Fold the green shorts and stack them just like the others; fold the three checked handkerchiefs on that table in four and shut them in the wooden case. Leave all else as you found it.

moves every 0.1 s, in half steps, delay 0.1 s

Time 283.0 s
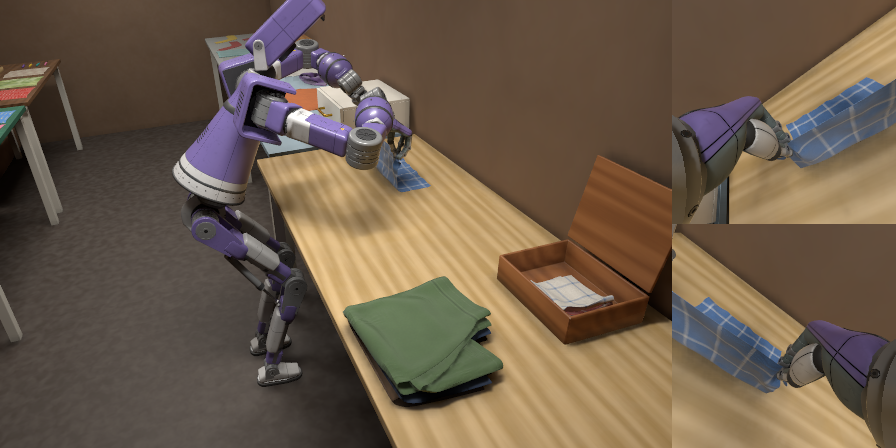C529 R541669674489599496594512533000t514543623i521550625m505548627r488547622e509630594 L526669727489599496405488470000t515458625i522449626m508451626r487453622e463602781

R538528511496500515500 L536528512496500513500e517512488
R538530511496500513500 L536530512496500513500e522516483
R535530510495500511500 L536532512496500513500e520514483
R534530510497500508500 L534530512495500511500e522518481
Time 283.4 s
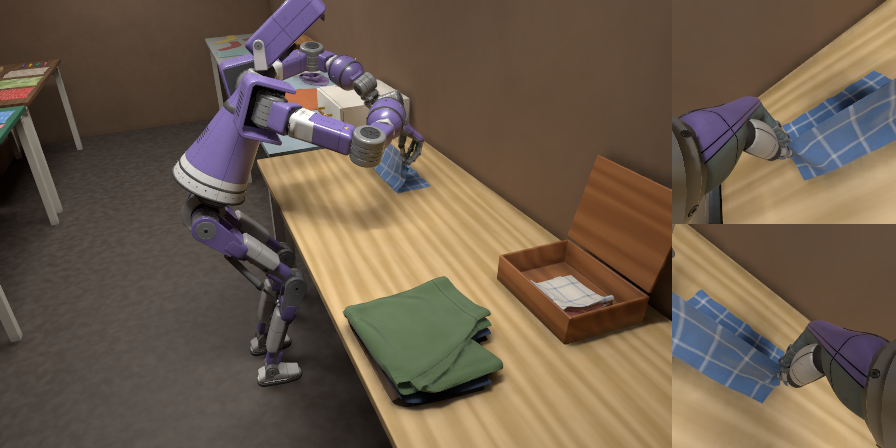C529 R549676676478597492592523532000t514543623i521550626m505549627r488547622e512632601 L534676729478597493407477471000t515458625i522449626m508451626r487453622e468605777

R534530512497500508500 L534530512497500508500
R532536510495500511500 L532536510497500510500
R532532510497500508500 L534532510497500508500
R532534510497500506500 L530534510497500506500
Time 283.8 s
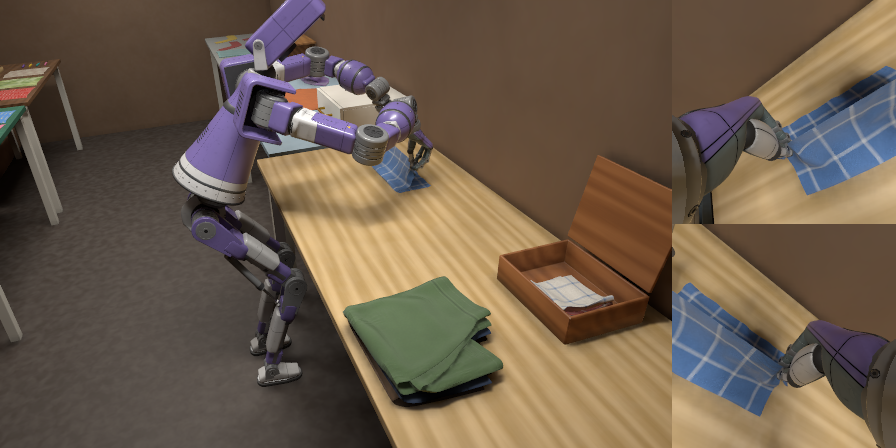C529 R556683678471595490590531531000t514543623i521550626m505549627r488547622e514634608 L541683732471595491409469472000t515458625i522449626m508451626r487453622e473610772

R530534510497500506500 L529534508499500506500
R527536509497500506500 L529536508499500506500
R527538509499500506500 L527538509499500506500
R525538507 L523538509499500504500
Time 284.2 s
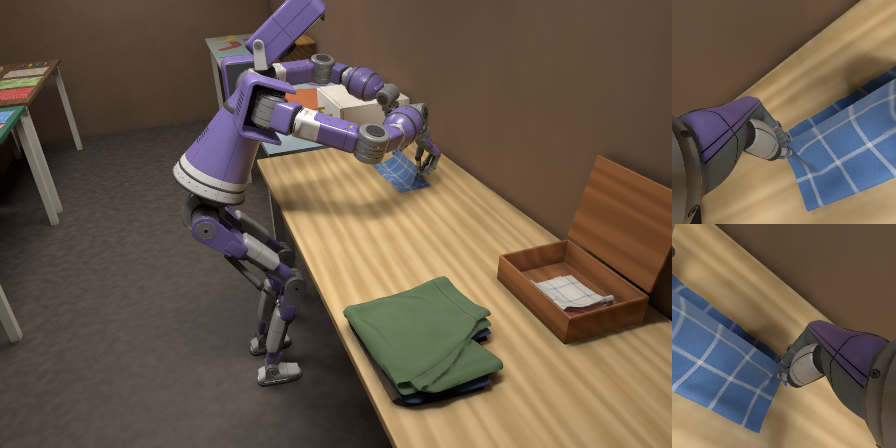C529 R562691680466593488588536531000t514543623i521550626m505549627r488547622e515636616 L547691734466593489411464472000t515458625i522449626m508451626r487453622e477616766

R517530506498500502500 L517530506498500502500
R511522505 L511522505
R506512501 L506512501
hold
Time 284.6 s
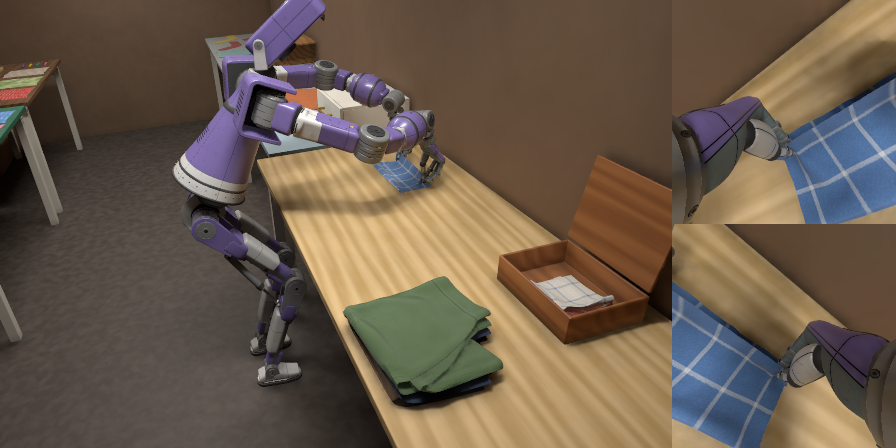C529 R565696681465593488588538530000t514543623i521550626m505549627r488547622e515638620 L550696734464593489411463473000t515458625i522449626m508451626r487453622e479620763

hold
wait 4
L500498502
hold
hold
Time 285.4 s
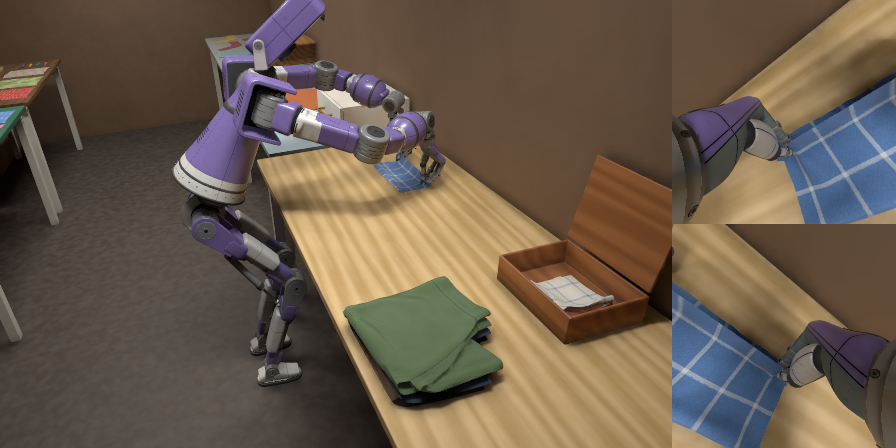C529 R565696681465593488588537530000t514543623i521550626m505549627r488547622e515638620 L550696735465593489411463472000t515458625i522449626m508451626r487453622e479620763

hold
Rt505525488i498483492m500491494r499502500 L502500500t503469485i497518492m497509495r500498500
R502498502t503508496i499497497m499503497r499510501 Lt502488494i498502499m497498498r500489501
R504498501t501487501i500512501m499513500r500516501 L502500502t500510499i499488500m497485500r500481501
R504498501502500498500t501479502i500518500m500515500r500516500 L504498501500500498500t501518500i500482500m499484500r500481500
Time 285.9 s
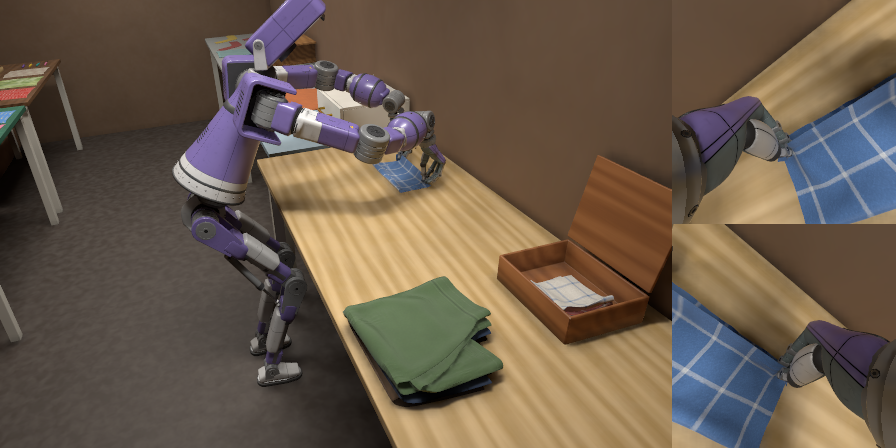C529 R566696681465593488588537530000t513544622i521554625m504554625r487556622e515638620 L550696735465593489411463472000t514458624i521446626m505446625r487444622e479620763

R504498501t502477502i500518499m500514499r501510499 L504498501t501521500i500482499m499486500r501487499
R504498501t501488500i500511499m500511499r500508499 L504498501502500498500t500512500i500489499m499491500
R504498501500500498500t500497500i500503500m500506500 L504498501i500497500
R504498501t500501500 L504498499t500499500m500498500r500499500
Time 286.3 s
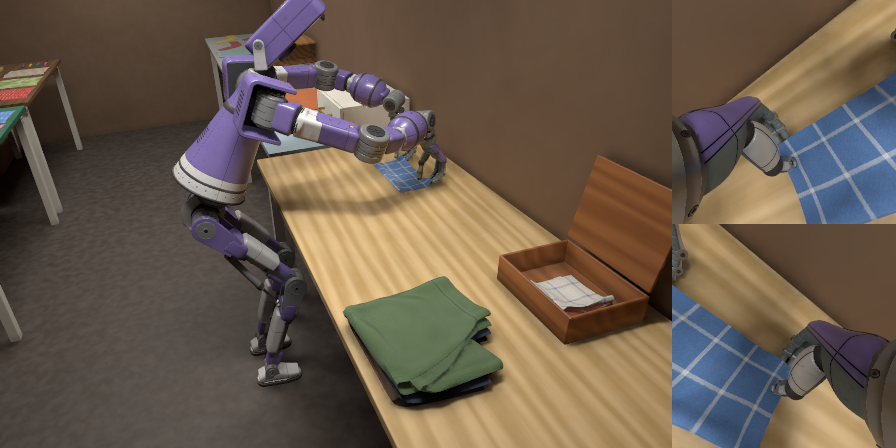C529 R567695682466593488588536531032t515523624i521571625m504569625r487568621e515638620 L551696735466593489411464472032t515477624i521430625m504431625r488431622e479620763

R504498501502500498500 L504498501500500498500i500501500
R504498501 L504498501
R504500499
R502500500500500498500 L502498500
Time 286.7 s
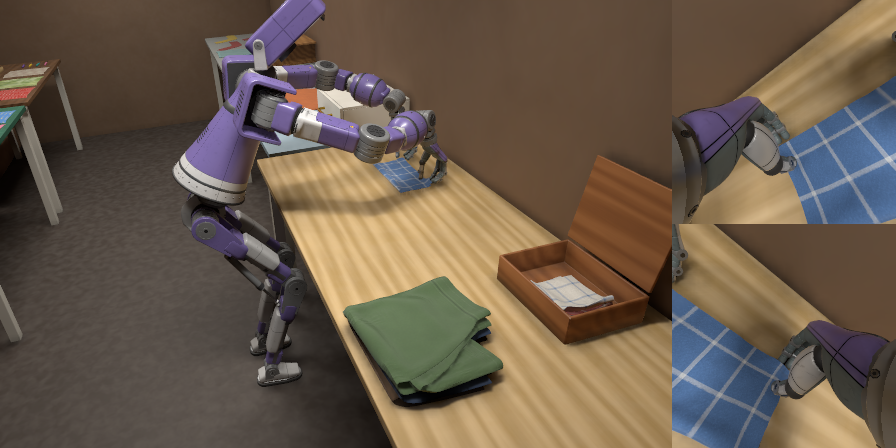C529 R567695682467594489589535531031t515524624i521569625m504570626r487569621e515637620 L552695735467594489410465472030t515476624i521431625m504431625r488430622e479620763

L502500500
R500500500
hold
hold
R498488500501496496500t500496500i500504500m500504500r500504500 L502486500503504494500t500504500i500496500m500496500r500496500e495482509
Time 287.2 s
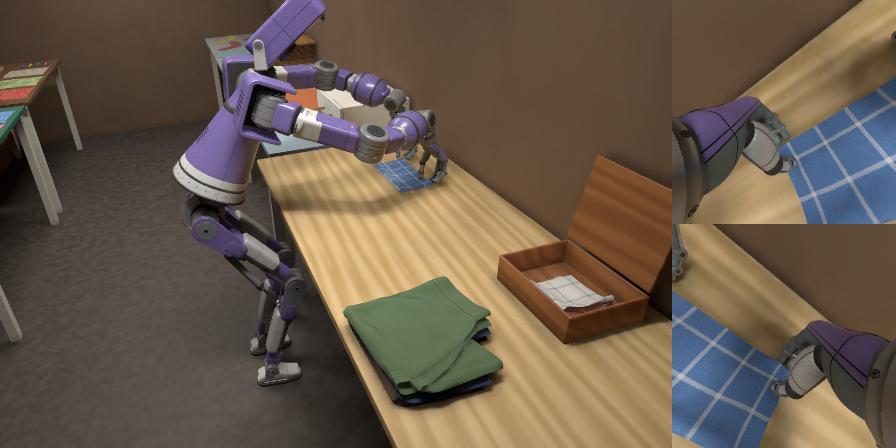C529 R568695682468594489589534531031t515524624i521569625m504570626r487569621e515637620 L552695735467594489410465472030t515476624i521431625m504431625r488430622e479620763

R496474501505490491500 L502474498504510487500
R494468501506482487500e500486466 L499468496502516486500
R490474501506476487500 L499474494500522488500
R488482502507472491500 L499480494500526488500
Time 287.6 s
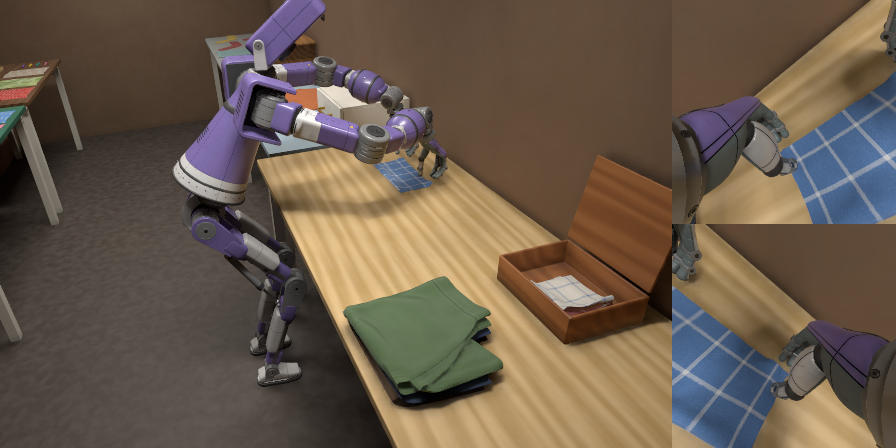C529 R567690682476597489587526541038t515520624i521573625m504574626r487573621e515635614 L553690735474596494406474480037t515479624i521427625m504427625r488427622e477616767

R486488502507470493500 L499488492501528490500
R480492501505470495500 L498492488499528492500
R474494503505470495500 L498494484499528492500
R470492504507468495500 L496492484499528492500
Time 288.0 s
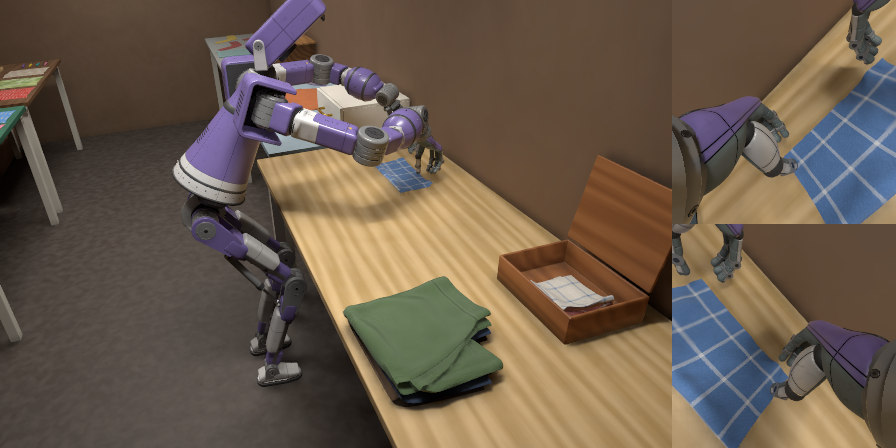C529 R563687683484598489577519561038t515520624i521573625m504574626r487573621e513636608 L553687733481598499402481501038t515479624i521427625m504427625r488426622e474616770

R468492504507468495500 L496492482499528492500e493496509
R466492504505470493500 L495492480499528492500e495496507
R462494503505470495500 L495494478499528492500e493500507
R460494503505468495500 L495494476499526492500e497502504
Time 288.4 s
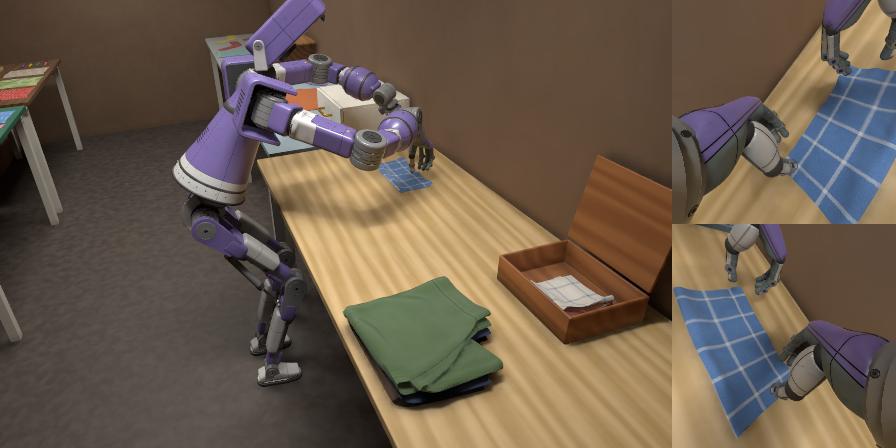C529 R556686684492599491561512578038t515520624i521573625m504574626r487573621e511636602 L552686729487599502403487522038t515479624i521427625m504427625r488426622e473615772

R460494505505470495500 L495494476499526492500
R468494504505476495500 L498494482499522494500
R476496503504484498500 L498496488498516496500
R488500502502492500500 L499498492498508498500
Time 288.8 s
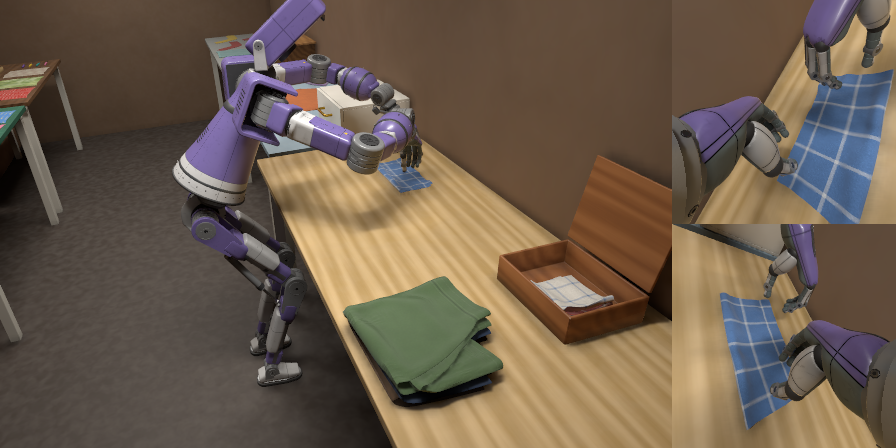C529 R549684685497600494544507590038t515520624i521573625m504574626r487573621e509637598 L551684724493600503408492539038t515479624i521427625m504427625r488426622e472616773

R496500501
hold
hold
R495502507500494500500 L501502494500506498500
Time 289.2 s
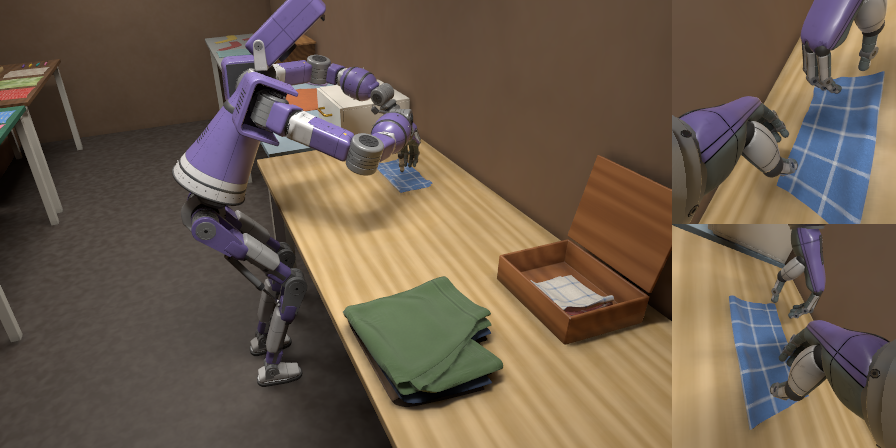C529 R548684685497600494542506591038t515520624i521573625m504574626r487573621e509637598 L551684724494600502409493542038t515479624i521427625m504427625r488426622e472616773

R488504516500486500500 L502504486500516498500
R481508525502480500500 L503508475498524498500
R477508529502474500500 L504510471498530498500
R476510529502472500500 L506508469498532498500
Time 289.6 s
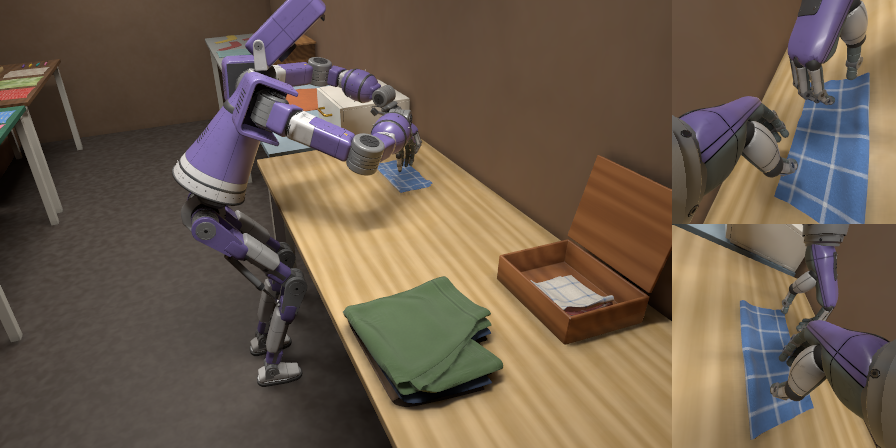C529 R544686690498600495528505596038t515520624i521573625m504574626r487573621e510638601 L552686719496600502418495556038t515479624i521427625m504427625r488426622e474619771

R476510529504472499500 L506510469498532498500
R476510529504470501500e507502521 L506508471498534498500
R477508527502470502500 L505510475498534498500
R481508525502472500500 L503510477498532496500
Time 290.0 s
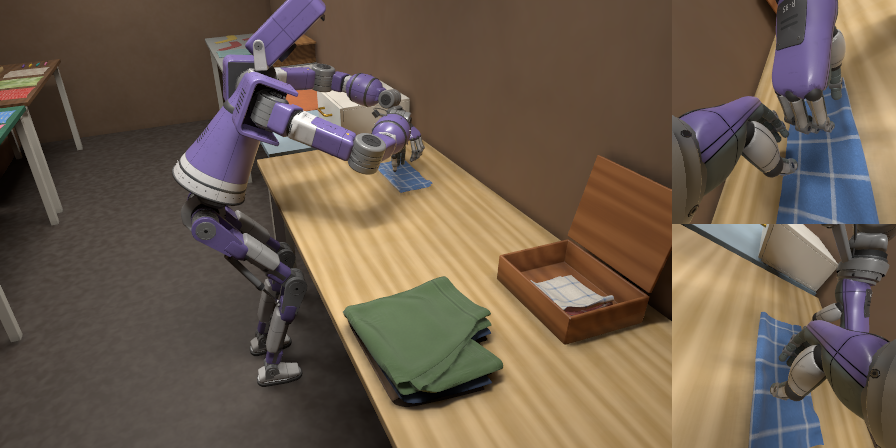C529 R539688696499600497506503600038t515520624i521573625m504574626r487573621e511639606 L553688713497600501434497575038t515479624i521427625m504427625r488426622e477624766

R484510520504472499500 L501510480498534496500
R486508516504472499500 L502508484498534498500
R490508513504472499500 L504508485498532498500e514512470
R493514511502472500500 L503514490498532496500e514512470
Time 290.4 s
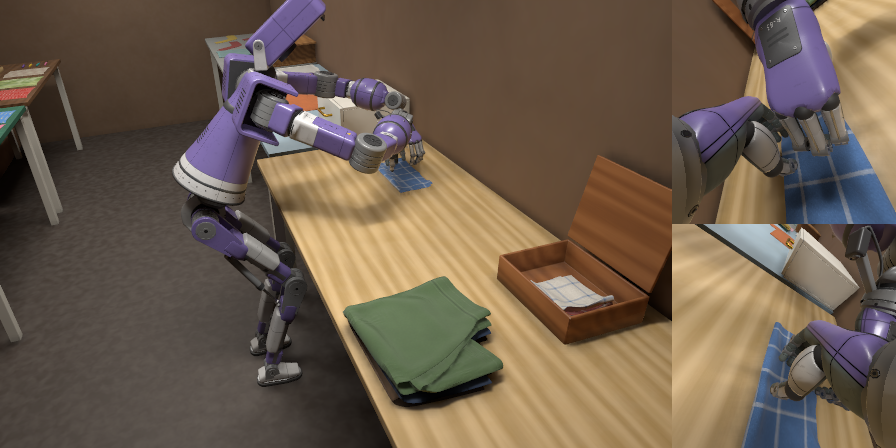C529 R536690700500600499484501599038t515520624i521573625m504574626r487573621e512641610 L554690708499600500455500589038t515479624i521427625m504427625r488426622e480629760

R495520507502476500500 L501520494500528498500
R497526504502484500500 L501530496500518500500
R498530502500490500500 L501532496500510500500
R500526502 L500526498
